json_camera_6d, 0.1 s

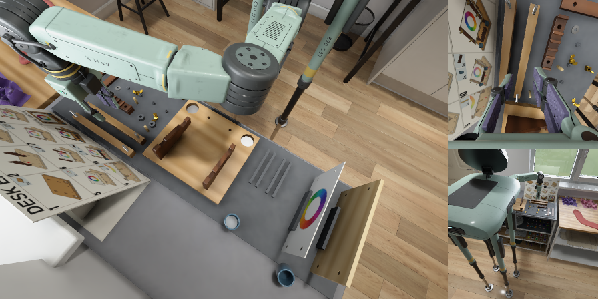R -324 -110 551, -4 37 93, 37 -86 36, 36. Base. Camera 1375, 5 -38 -92
{"arm": {"position": [-0.324, -0.110, 0.551], "rotation": [-0.928, -0.359, 0.104, 0.372, -0.856, 0.360], "gripper": 0.036}, "base": [0.000, 0.000, 0.000]}

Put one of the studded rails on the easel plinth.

{"arm": {"position": [-0.365, -0.129, 0.571], "rotation": [-0.858, -0.487, 0.161, 0.512, -0.786, 0.348], "gripper": 0.036}, "base": [0.000, 0.000, 0.000]}
